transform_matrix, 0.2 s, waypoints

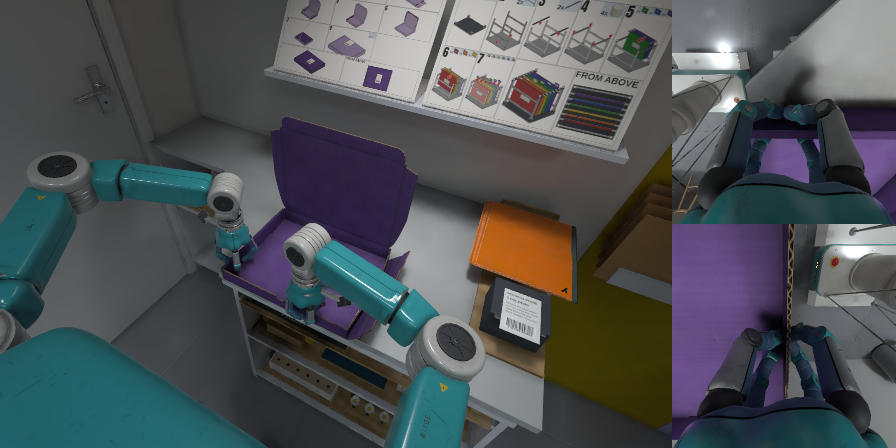R 445 -6 17, -4 1 -100, -71 71 3, 0, tips 0 -5 121, 9 0 121, 0 9 121, -7 0 122. L 495 230 20, -1 3 -100, 71 71 1, 13, tips 0 8 118, 9 0 118, 0 -18 119, -18 0 119. Base. Camera 78 -230 678, 68 31 -67, 46 -89 6
right matrix: -0.705 -0.708 -0.036 0.445 -0.708 0.706 0.005 -0.006 0.021 0.029 -0.999 0.017; gripper: 0.000; thumb: 0.000 -0.005 0.121; index: 0.009 0.000 0.121; middle: 0.000 0.009 0.121; ring: -0.007 0.000 0.122
left matrix: -0.707 0.708 -0.012 0.495 0.707 0.706 0.034 0.230 0.032 0.015 -0.999 0.020; gripper: 0.013; thumb: 0.000 0.008 0.118; index: 0.009 0.000 0.118; middle: 0.000 -0.018 0.119; ring: -0.018 0.000 0.119
base: 0.000 0.000 0.000

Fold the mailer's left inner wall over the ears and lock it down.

right matrix: -0.704 -0.709 -0.040 0.445 -0.710 0.705 0.002 -0.006 0.026 0.030 -0.999 0.017; thumb: -0.002 0.022 0.096; index: -0.024 -0.001 0.090; middle: -0.004 -0.028 0.083; ring: 0.031 0.000 0.079
left matrix: -0.707 0.707 -0.016 0.495 0.706 0.707 0.042 0.231 0.041 0.018 -0.999 0.015; gripper: 0.000; thumb: 0.000 -0.004 0.109; index: -0.014 0.000 0.101; middle: 0.000 0.006 0.103; ring: 0.005 0.000 0.103
